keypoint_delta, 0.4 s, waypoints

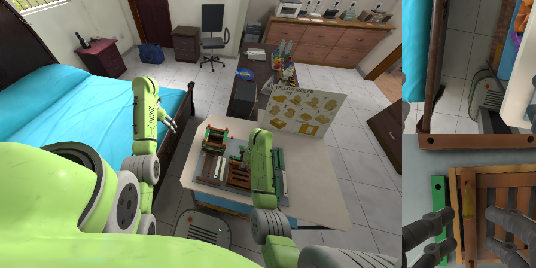R 248 718 308, 0 100 0, -27 0 -96, 30, tips 19 -22 146, 18 25 146, -18 24 147, -18 -22 147. L -213 567 443, 0 100 0, 100 0 -9, 126, tips 18 74 147, 18 -74 147, -18 -74 147, -18 74 147. Base. Camera 781, 0 81 58, 100 0 0

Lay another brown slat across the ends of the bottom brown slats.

R476432499514501488487501511t500500500i500497500m500498500 L500500500
